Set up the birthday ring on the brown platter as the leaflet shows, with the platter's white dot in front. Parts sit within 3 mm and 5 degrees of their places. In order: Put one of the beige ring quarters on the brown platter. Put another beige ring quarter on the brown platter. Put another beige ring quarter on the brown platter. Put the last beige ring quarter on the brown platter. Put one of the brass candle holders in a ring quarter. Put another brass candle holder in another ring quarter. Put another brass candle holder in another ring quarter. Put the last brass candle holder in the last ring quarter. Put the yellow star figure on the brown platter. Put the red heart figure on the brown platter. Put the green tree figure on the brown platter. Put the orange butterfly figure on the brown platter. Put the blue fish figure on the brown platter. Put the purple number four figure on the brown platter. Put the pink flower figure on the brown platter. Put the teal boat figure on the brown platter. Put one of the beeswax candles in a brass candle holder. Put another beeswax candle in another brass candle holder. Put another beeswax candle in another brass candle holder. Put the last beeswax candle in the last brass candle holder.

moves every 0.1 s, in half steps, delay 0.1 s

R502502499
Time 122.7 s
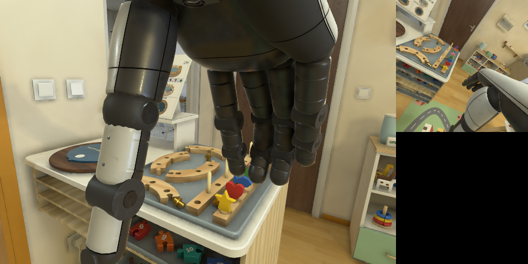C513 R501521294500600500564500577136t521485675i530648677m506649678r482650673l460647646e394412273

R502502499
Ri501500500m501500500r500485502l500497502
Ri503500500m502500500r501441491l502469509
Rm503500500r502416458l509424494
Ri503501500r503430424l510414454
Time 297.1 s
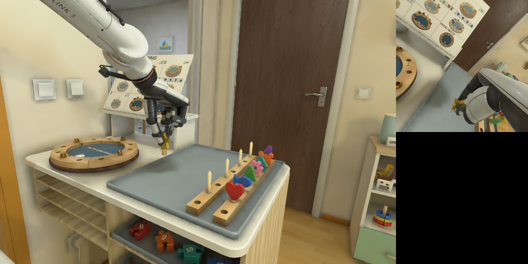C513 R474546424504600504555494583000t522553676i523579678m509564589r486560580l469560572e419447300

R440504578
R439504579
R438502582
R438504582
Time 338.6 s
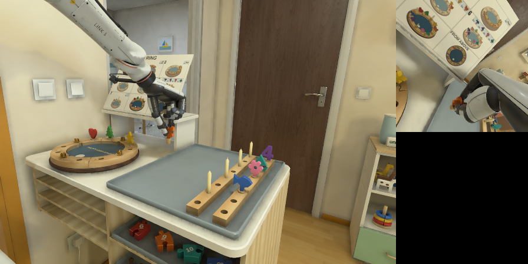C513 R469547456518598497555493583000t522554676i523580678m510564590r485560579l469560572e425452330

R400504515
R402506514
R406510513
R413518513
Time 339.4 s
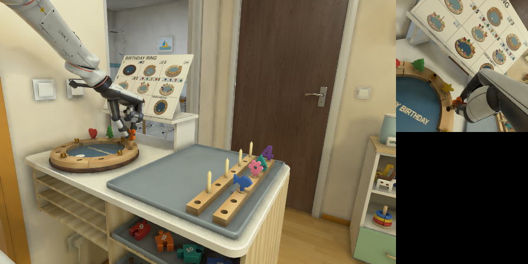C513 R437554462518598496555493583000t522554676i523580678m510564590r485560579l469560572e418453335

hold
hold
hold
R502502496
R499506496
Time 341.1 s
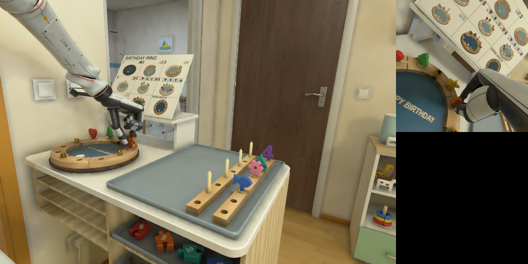C513 R436561461517598497555493583000t522554676i523580678m510564590r486561580l469560572e418455338

hold
Rt501505499i500496499
Rt500499500i500499500
Ri500501500
Rt500498500i500501500
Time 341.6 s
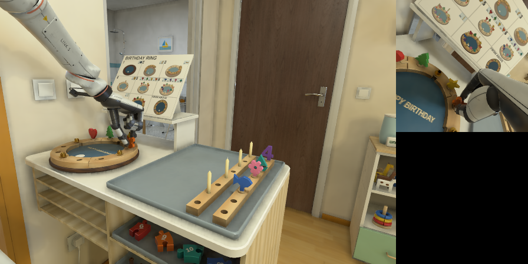C513 R436561461517598497555493583000t522553677i523581678m510564589r486561580l469560572e418455338

Rt500498500i500502500
Rt500498500i499503500
Rt500498500
Rt500497500i500502500m500498504r500499502l501497503
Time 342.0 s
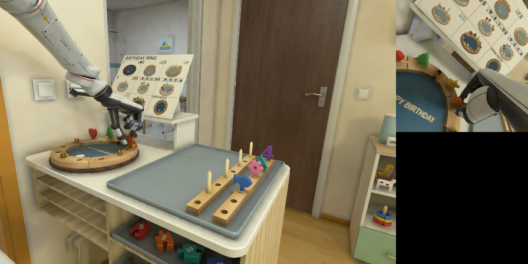C513 R436561461517598497555493583002t522550677i522584678m510564589r486561580l469560572e418455338

Ri500501500m500496506r500497509l500498504
Rm499499510r500499507l501497508
R502492499m499500506r500499504l501499505
R500476497m500500504r500500503
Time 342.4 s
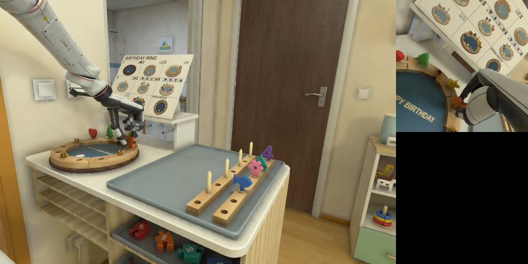C513 R436561461517598497555493583004t521548677i522585678m509561598r486559587l469556579e418455338

R502462496m500500503l501500502
R502456496m500500503r500500503l500500502
R509452491m500500503r500500503l500500502
R522450482501500502500m500500503r500500503l500500503
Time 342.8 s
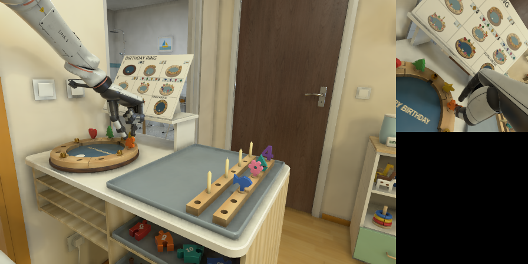C513 R437551461517599497555493583004t522548677i522585678m509561602r486558591l469556582e418453334

R545456467502498503500m500501503
R569468448502500506500r500499502
R585480436502500506500l501499501
R588490434504500505500
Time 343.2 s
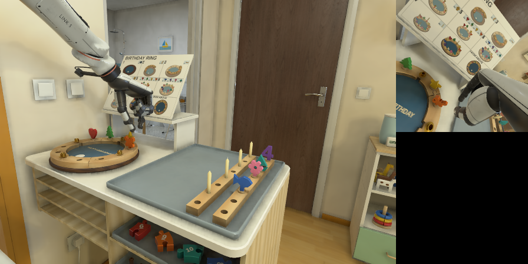C513 R448543453514599499555493583004t522548677i522585678m509562605r486558593l469556584e420450325

R588498434504500505500
R590500433504500505500
R591502434504500505500
R589502436504500505500
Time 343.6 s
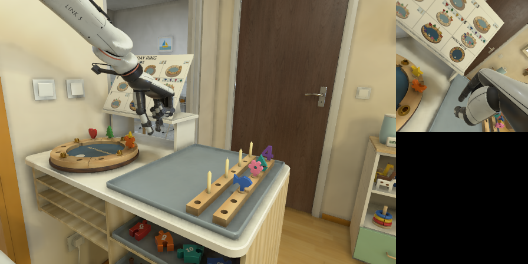C513 R467543439510599502555493583004t522548677i522585678m509562605r486557594l470555585e422447313

R588502434502502506500
R590502433501502504500
R588504434502500503500
R590502433504500505500
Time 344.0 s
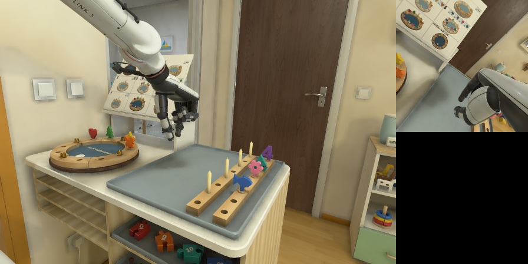C513 R486543426506600504555493583004t522548677i522585678m509562605r486557594l470555585e422447307

R590504433502500506500
R590504433502500503500
R591506432502500503500
R590506433502500503500
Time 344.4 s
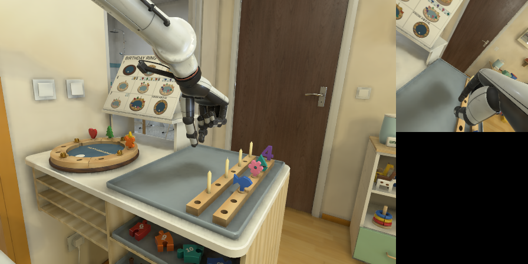C513 R505543412501600508556493583004t522548677i522585678m509562605r486557594l470555585e423447305

R588506434501500504500
R590506433501500504500
R586510435504500505500
R582516439504500505500
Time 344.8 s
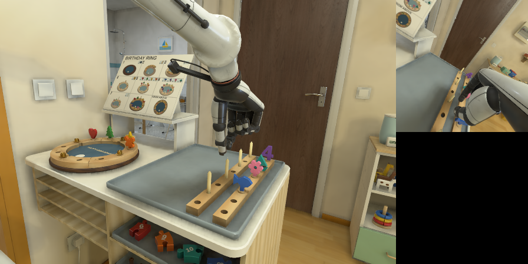C513 R526544396497599511555493583004t522548677i522585678m509562605r486557594l470555585e432448309

R565524453
R539532472
R517528486500502500500
R505514494
